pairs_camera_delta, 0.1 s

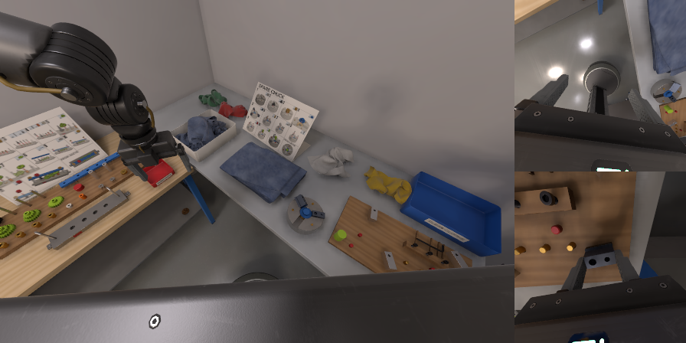R 684 421 576, 0 60 80, 88 38 -29, 52. L -259 0 489, 0 60 80, 96 -22 16, 110. Base. Camera 761, 0 -60 -80

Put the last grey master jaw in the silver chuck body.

R: position x=+0 y=-9 z=-11 rotation rx=+0.0 ry=+0.1 rz=+0.0 grip=-10 | L: position x=+0 y=+0 z=+0 | base forward=+0 left=+0 turn_left=+0.0
